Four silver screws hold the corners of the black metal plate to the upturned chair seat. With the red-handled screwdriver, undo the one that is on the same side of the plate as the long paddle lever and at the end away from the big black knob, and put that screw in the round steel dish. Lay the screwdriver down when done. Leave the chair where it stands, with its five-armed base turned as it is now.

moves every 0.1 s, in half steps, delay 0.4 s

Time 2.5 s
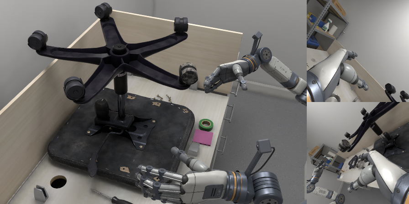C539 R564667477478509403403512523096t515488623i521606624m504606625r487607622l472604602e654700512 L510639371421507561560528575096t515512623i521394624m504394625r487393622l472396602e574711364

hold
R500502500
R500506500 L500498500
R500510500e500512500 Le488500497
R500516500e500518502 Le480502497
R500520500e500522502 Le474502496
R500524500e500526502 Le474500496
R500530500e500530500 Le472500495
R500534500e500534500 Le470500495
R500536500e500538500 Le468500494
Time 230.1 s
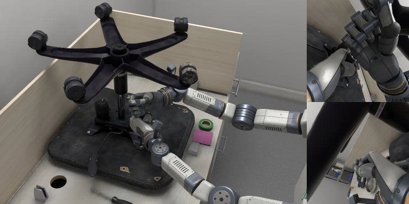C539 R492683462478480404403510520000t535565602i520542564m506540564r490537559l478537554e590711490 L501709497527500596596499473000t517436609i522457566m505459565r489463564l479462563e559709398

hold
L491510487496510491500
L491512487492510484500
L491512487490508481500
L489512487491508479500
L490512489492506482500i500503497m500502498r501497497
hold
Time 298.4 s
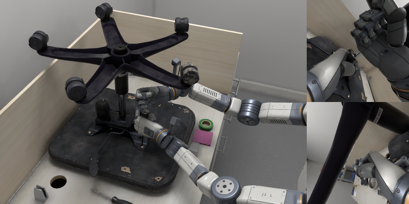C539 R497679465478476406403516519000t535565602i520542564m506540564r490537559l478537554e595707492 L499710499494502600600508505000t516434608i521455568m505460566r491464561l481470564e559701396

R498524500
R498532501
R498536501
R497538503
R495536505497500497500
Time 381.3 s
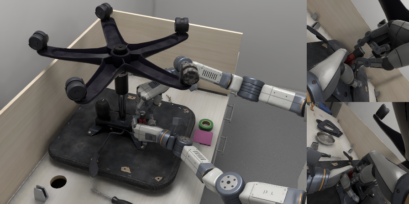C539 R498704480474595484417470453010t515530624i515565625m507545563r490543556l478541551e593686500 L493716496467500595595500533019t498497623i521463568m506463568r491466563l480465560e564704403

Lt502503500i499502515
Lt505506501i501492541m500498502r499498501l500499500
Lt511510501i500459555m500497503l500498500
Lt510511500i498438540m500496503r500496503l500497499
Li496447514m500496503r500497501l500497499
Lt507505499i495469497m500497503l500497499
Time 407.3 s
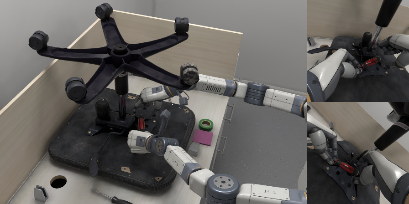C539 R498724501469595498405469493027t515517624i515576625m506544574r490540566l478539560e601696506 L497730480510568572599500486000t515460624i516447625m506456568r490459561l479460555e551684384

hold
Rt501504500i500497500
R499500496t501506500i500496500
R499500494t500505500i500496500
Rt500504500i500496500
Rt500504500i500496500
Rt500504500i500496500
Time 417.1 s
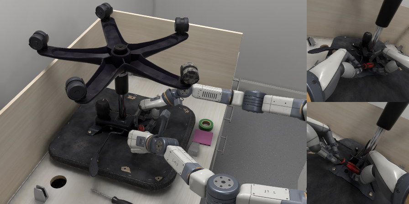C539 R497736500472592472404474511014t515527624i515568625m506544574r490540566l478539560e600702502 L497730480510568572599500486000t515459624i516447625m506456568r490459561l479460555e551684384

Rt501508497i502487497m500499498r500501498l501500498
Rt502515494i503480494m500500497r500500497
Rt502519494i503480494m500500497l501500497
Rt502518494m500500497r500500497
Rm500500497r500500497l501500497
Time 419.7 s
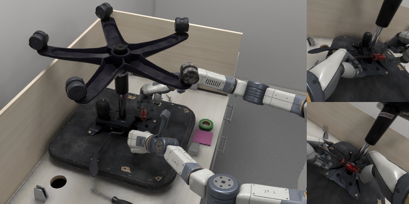C539 R499719505473594482404474510007t515532623i515563625m507545563r490542556l478542551e600694506 L497730480510568572599500486000t515459624i516447625m506456568r490459561l479460555e551684384

R501494506509498504500 L499496485511502498500
R501486513520494509500 L499492471521504497500
R504482517528492513500 L499492461528502496500
R503480519532492514500 L501490461532502495500
R502482517532492514500e519494517 L505490464536500496500
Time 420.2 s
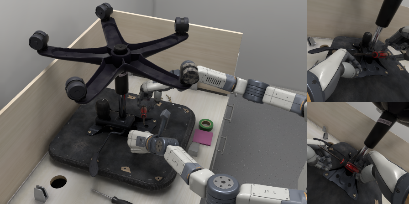C539 R499717504473595484404474509007t515532623i515563625m507545563r490542556l478542551e601693506 L498729480510568573599500486000t515459624i516447625m506456568r490459561l479460555e551684382

R500484510532490514500 L505488472536496496500
R499488506534490514500 L506488477534494496500
R497492497534492514500t502516495i503482493r499501500 L507488481533492498500
R496494493532492514500 L506488483533488498500
R494492492531492516500 L508488485532486497500
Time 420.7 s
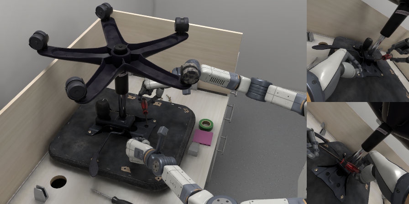C539 R499712509463593505407464496007t515532623i515563625m507545563r490542556l478542551e604693510 L497726471514547587599500485000t515459624i516447625m506456568r490459561l479460555e551691370

R494492492532492514500 L510488492527482500500
R496496491530492513500 L509488496520476501500
R496496491530490513500 L507492498516472500500e580588559
R497494487532490514500 L508492500516468502500e585572574
R498496481534492514500 L506492501514470501500e580552577
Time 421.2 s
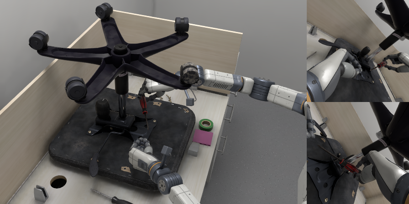C539 R498709510450582529414456475007t515531624i515561625m507545563r489543556l478542551e607694511 L499722467506518598600500494000t515459624i516447625m506456568r490459561l479460555e560713364

R500496475532492514500 L506494501510476500500
R501496471532490514500 L504498501506486501500
R501494469533490516500
R501496469533492516500
R501498471532492514500
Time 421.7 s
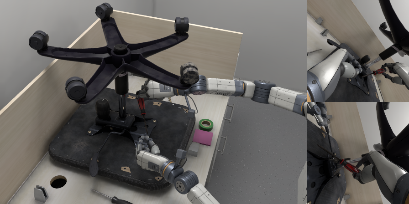C539 R496707507437562547423457453007t515531624i515561625m507545563r489543556l478542551e609699511 L500718466480501598598500520000t515459624i516447625m506456568r490459561l479460555e584735382

R501498471532490514500
R503498470532488514500
R503500472529486515500
R505500472529484515500
R508502469527482515500
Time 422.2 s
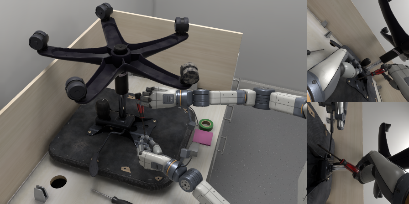C539 R496705500427539556432463437007t515531624i515561625m507545563r489543556l478542551e610704510 L501718466476500597597500524000t515459624i516447625m506456568r490459561l479460555e586735384

R508502469525480514500
R508504469525478514500
R507504471525478516500
R507504473523476516500
R504506474521474513500
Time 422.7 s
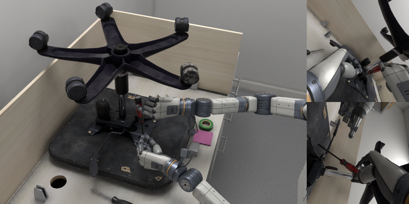C539 R496704491416513552446475419007t516531624i515561625m507545563r489543556l478542551e613709508 L501718467476500597597500524000t515459624i516447625m506456568r490459561l479460555e586735384

R502506482516470510500
R502506490511466507500
R503506497507464506500
R503506497505464503500
R501504496503470503500
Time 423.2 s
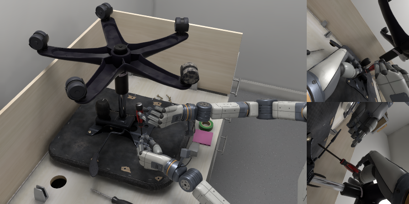C539 R498704483406491533468489406007t516531624i515561625m507545563r489543556l478542551e615714506 L501718467476500597597500524000t515459624i516447625m506456568r490459561l479460555e586735384

R500504498501478502500
R500504498502484500500
R500500498502488500500
R500500498
hold
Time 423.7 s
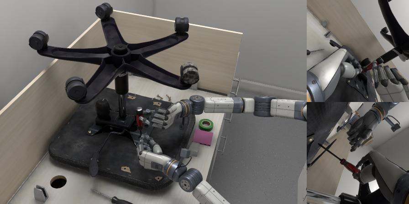C539 R498706480401485502499495400007t516531624i515561625m507545563r489543556l478542551e612710507 L501718466476500597597500524000t515459624i516447625m506456568r490459561l479460555e586735384

hold
Li500502499
Lt500506502i500490502m500501506r500501502
Lt500523504i498474504m499495531r500503520l502504509
Lt500543501i501461502m498471551r498485549l501500533
Lt501544498i503464499m497446548r494449558l497473551
Lt501531495i505471495m497448527r496436540l489438539
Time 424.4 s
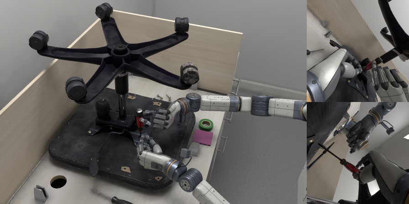C539 R498706479402484493507496400007t516531624i515561625m507545563r489543556l478542551e610709506 L501718467476500597597500524000t515459624i516447625m506456568r490459561l479460555e586735384

Lt500517496i504484496m501464506r499449513l490439516
Lm501482500r502476499l497465498
Lm501491499r501490498l501487495
hold
hold
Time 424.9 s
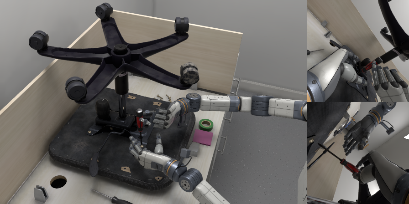C539 R498706479402484493507496400007t516531624i515561625m507545563r489543556l478542551e610709506 L501718467476500597597500524084t515506625i518402627m503411626r486419623l475437607e586735384

Lr500499500
Ll500499500
hold
Ll500498499
hold
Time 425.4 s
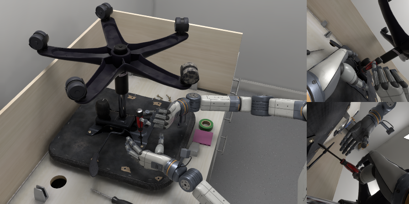C539 R498706479402484493507496400007t516531624i515561625m507545563r489543556l478542551e610709506 L501718467476500597597500524096t515512623i521394624m504393625r487393622l472398603e586735384

hold
hold
hold
hold
Rt500517495
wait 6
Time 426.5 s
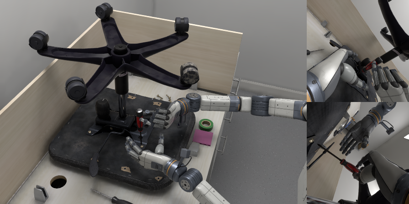C539 R498706479402484493507496400007t515531624i515561625m507545563r489543556l478542551e610709506 L501718467476500597597500524096t515512623i521394624m504393625r487393622l472396603e586735384

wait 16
Rt502517494
hold
hold
hold
hold
hold
hold
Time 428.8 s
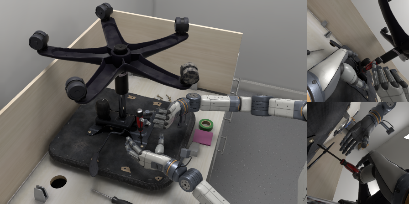C539 R498706479402484493507496400007t515531624i515561625m507545563r489543556l478542551e610709506 L501718467476500597597500524096t515512623i521394624m504393625r487393622l472396603e586735384

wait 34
R500502502
R501506502
R501508502
R501510502
R500508502
R500508502
R500506500
R500506500
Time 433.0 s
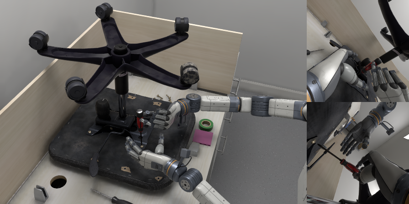C539 R498707480402484493507496400007t515531624i515561625m507545563r489543556l478542551e610709506 L501718467476500597597500524096t515512623i521394624m504393625r487393622l472396603e586735384

R500504500
R500504500
R500504498
R500506500
R500500500
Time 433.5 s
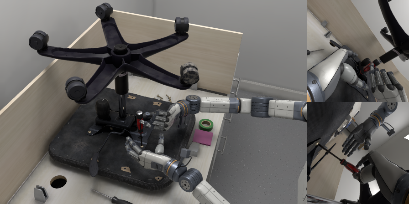C539 R498709480402484493507496400007t515531624i515561625m507545563r489543556l478542551e610710505 L501718467476500597597500524096t515512623i521394624m504393625r487393622l472396603e586735384

hold
hold
hold
hold
hold
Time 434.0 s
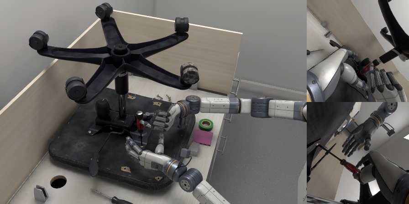C539 R498709480402484493507496400007t515531624i515561625m507545563r489543556l478542551e610710505 L501718467476500597597500524096t515512623i521394624m504393625r487393622l472396603e586735384

hold
hold
hold
hold
hold
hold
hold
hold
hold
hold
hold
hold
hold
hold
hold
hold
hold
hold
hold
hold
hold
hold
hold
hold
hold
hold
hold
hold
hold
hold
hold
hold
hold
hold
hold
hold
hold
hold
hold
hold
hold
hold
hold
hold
Rt503517495
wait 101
R502502500 L493502513500510500500
L486504525500520500500
R500502500 L479506534500526500500
L480508540500526500500
L481506545500518500500
L486504550498508500500
L494500558
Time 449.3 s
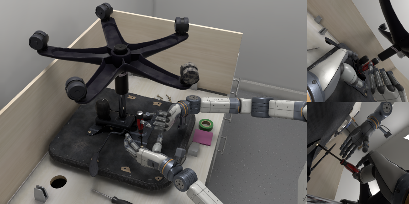C539 R499709480402484493507496400007t515531624i515561625m507545563r489543556l478542551e610710505 L499719472488499599599500512096t515512623i521394624m504393625r487393622l472396603e576730380

R500502500 L496500557
L498500549500500500500
L499500537
L500502527
L499500520
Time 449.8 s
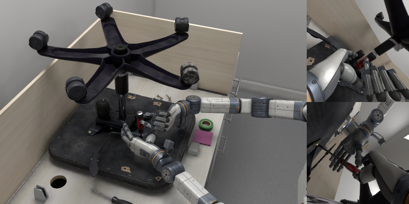C539 R499709480402484493507496400007t515531624i515561625m507545563r489543556l478542551e610710505 L497720484496500600600500504096t515512623i521394624m504393625r487393622l472396603e567720386

L499500512
hold
hold
hold
hold
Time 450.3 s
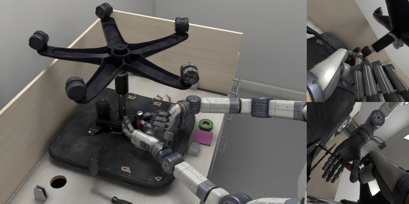C539 R499709480402484493507496400007t515531624i515561625m507545563r489543556l478542551e610710505 L497720492496500600600501504096t515512623i521394624m504393625r487393622l472396603e568715397

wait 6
L500500502
L499500506
L499500512
L499502512
L499500512
L499500512
L500500510
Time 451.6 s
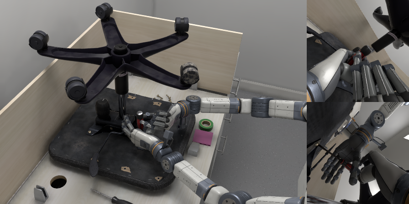C539 R499709480402484493507496400007t515531624i515561625m507545563r489543556l478542551e610710505 L496720493496500600600501504096t515512623i521394624m504393625r487393622l472396603e568714397

hold
hold
hold
hold
hold
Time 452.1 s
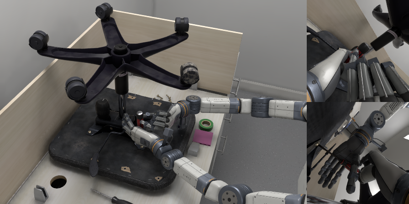C539 R499709480402484493507496400007t515531624i515561625m507545563r489543556l478542551e610710505 L496720496496500600600501504096t515512623i521394624m504393625r487393622l472396603e568711401

L498502500
hold
hold
L500500502
hold
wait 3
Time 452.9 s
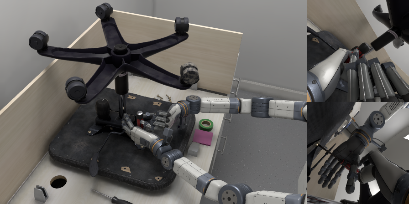C539 R499709480402484493507496400007t515531624i515561625m507545563r489543556l478542551e610710505 L496720496496500600600501504096t515512623i521394624m504393625r487393622l472396603e568711402

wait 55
Lt500496501i501501500m500503500r500503501l499502501
Li501503501r499503501
Lt500496501i501503501m499503500l499502501
Lt500497501i501503501m499503500r499503501l499502501
Li501503501r499503501l499502501
Li501503501m501503500r499503501l499502501
Li501503501m501503500r499503501l499502501
Li501503501r499503501l499502501
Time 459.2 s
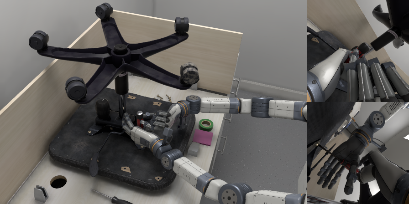C539 R499709480402484493507496400007t515531624i515561625m507545563r489543556l478542551e610710505 L496720496496500600600501504096t515508624i522397625m503396625r486396623l472401605e568710402

Lt500501500i501503501m500503500r499503501l499503501
Li501503501m500503500r499503501
Li501503501m500503500r499503501l499503501
Lt500501500i501503501m500503500r499503500l499503501
Li499499500m500503500r501499499l501500500
Li499499500m500503500r502503500l500503501
